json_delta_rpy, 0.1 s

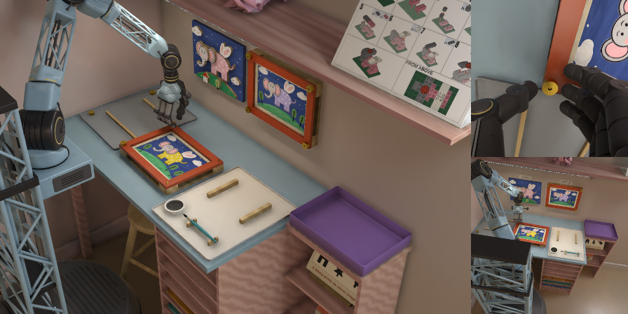R 666 121 85, 0 0 -100, -99 -13 0, 32, tips 0 -29 176, 30 27 178, 0 27 177, -30 28 178. Base. Camera -568 -1775 1482, 52 63 -58, 77 -64 0

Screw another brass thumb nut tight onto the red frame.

{"arm": {"position": {"x": -0.7, "y": 2.7, "z": -0.2}, "rotation": {"roll": 0.1, "pitch": -0.1, "yaw": 10.4}, "grip": 0.23, "middle": {"middle_x": 0.0, "middle_y": -0.1, "middle_z": 1.0}}}
